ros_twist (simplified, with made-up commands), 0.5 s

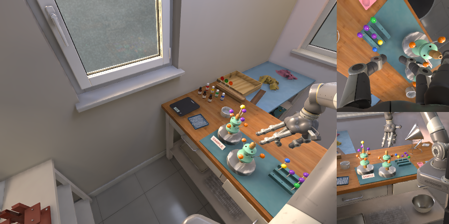R 617 -183 252, -12 -2 -99, -21 98 1, 32, tips 0 -29 176, 30 124 157, 0 27 178, -30 125 157. Base. Camera 16 189 871, 66 28 -70, 39 -92 0

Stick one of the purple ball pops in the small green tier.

twist: {linear: {x: -0.050, y: -0.156, z: -0.151}, angular: {x: 0.10, y: -0.16, z: -0.03}}
gripper: {position: 0.032}
thumb: {thumb_x: 0.000, thumb_y: 0.000, thumb_z: 0.000}
index: {index_x: 0.000, index_y: 0.000, index_z: 0.000}
middle: {middle_x: 0.000, middle_y: 0.000, middle_z: 0.000}
ring: {ring_x: 0.000, ring_y: 0.000, ring_z: 0.000}
cmd_vel: {linear: {x: 0.000, y: 0.000}, angular: {z: 0.000}}
